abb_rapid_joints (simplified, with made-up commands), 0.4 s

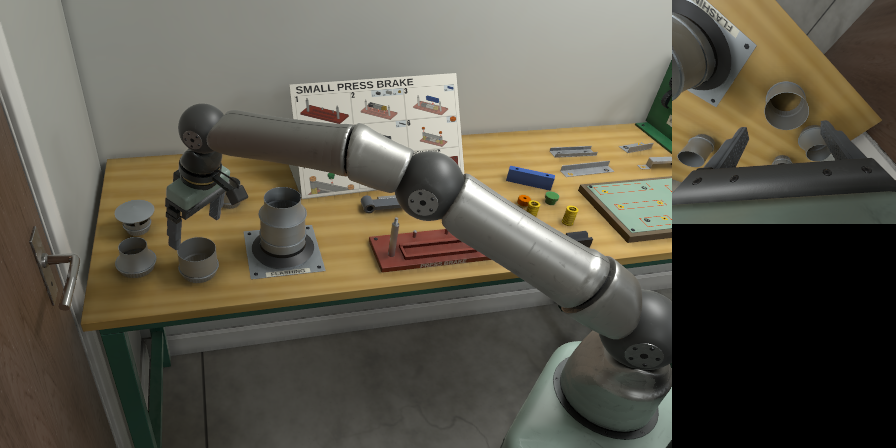R joints -17 59 2 35 -5 75 14, 758 224 107, 20 2 -98, -9 100 0, 96. Torso joints 358. Base. Camera 85 750 777, 45 -65 -62, -80 -60 5
MoveAbsJ [-17.5,59.3,2.0,34.7,-4.5,74.6,14.0], v10, fine, tool0;
g_MoveTo 96.0;
Set_torso [357.8];
Set_base [0.0,0.0,0.0];

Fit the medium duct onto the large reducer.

MoveAbsJ [-17.9,60.3,1.9,35.7,-4.6,72.4,14.7], v50, fine, tool0;
